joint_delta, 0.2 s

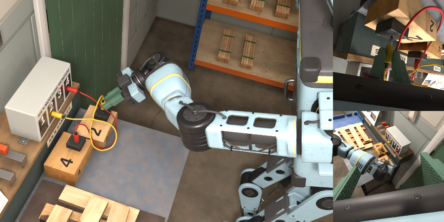R joints 106 49 -31 123 -87 87 8, 394 -160 565, 60 63 -50, 80 -49 34, 110. L joints 86 -1 -95 64 21 -89 -76, 632 37 102, 70 41 -58, -50 87 0, 13. Torso joints 485. Base. Camera 379 927 1132, 5 -66 -75, -98 -19 11

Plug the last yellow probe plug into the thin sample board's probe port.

R501499500499500500500500 L488496496485495511504487
